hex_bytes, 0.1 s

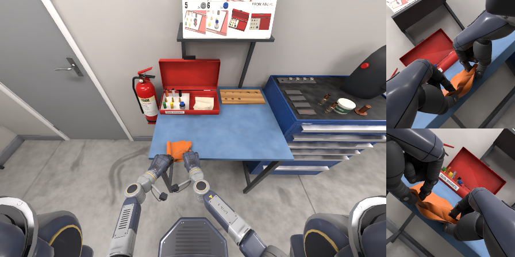R -39 710 351, -16 83 54, -23 -56 79, 0, tips 15 39 125, 16 57 126, 6 44 67, -10 41 59, -22 41 54. L -115 699 327, 29 79 55, -37 62 -70, 0, tips 16 -40 124, 16 -55 125, 6 -44 67, -10 -42 60, -21 -41 54. Base. Head 0 52. Camera 1572, 0 79 62, 100 0 0

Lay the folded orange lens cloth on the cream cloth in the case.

8048027F4800800800FF68008008008008008008008008008008008008008008007FD7FB800800800800FFF800800800800800800800800800800800800800800800800800800800800
